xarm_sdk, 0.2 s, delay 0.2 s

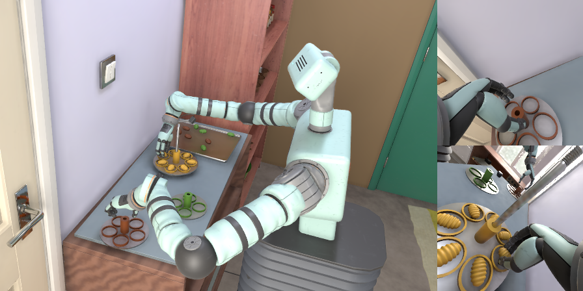R 594 -222 53, -1 1 -100, 16 99 1, 16, tips 13 24 104, 17 53 105, 4 52 106. L 551 209 86, 7 -36 -93, -98 -21 0, 45, tips 13 -10 104, 18 -68 106, 4 -68 105. Base. Camera 94 1142 948, 18 -85 -50, -95 -27 12
right.set_servo_cartesian([594.3, -221.7, 52.7, 179.5, -0.6, 170.8])
right.set_gripper_position(169)
right.move_thumb(12.9, 24.3, 104.5)
right.move_index(17.4, 53.4, 105.4)
right.move_middle(3.6, 52.4, 105.6)
left.set_servo_cartesian([551.1, 208.5, 85.6, 179.8, -21.3, -77.7])
left.set_gripper_position(475)
left.move_thumb(12.9, -10.3, 104.4)
left.move_index(18.1, -67.9, 105.6)
left.move_middle(3.8, -67.9, 105.0)
base.move(0.0, 0.0, 0.0)

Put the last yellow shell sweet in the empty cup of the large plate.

right.set_servo_cartesian([594.5, -222.3, 48.9, 179.5, -0.4, 170.9])
right.set_gripper_position(14)
right.move_thumb(12.9, 27.3, 103.5)
right.move_index(17.5, 50.1, 104.5)
right.move_middle(3.5, 50.0, 104.6)
left.set_servo_cartesian([550.9, 208.4, 85.7, 179.8, -21.3, -77.7])
left.set_gripper_position(478)
left.move_thumb(12.9, -10.4, 104.4)
left.move_index(18.1, -68.6, 104.8)
base.move(0.0, -0.1, 0.0)
